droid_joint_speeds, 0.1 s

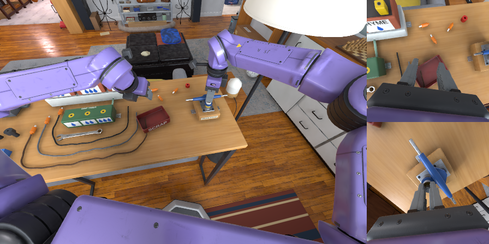R joints 118 12 64 72 93 97 -62, 576 -5 101, 0 0 -100, 100 -9 0, 13. L joints 133 66 65 129 57 92 35, 499 253 143, 50 0 -86, 0 -100 0, 45. Torso joints 736. Base. Head 10 54. Camera 143 44 515, 57 8 -82, 17 -99 2

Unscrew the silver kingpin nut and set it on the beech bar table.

[-0.03, -0.01, 0.03, -0.04, -0.03, 0.07, -2.07, 1.00, 0.00, -0.01, 0.00, 0.00, 0.00, 0.00, 0.01, 0.52, 0.000, 0.000, 0.000, 0.00, 0.00, 0.00]
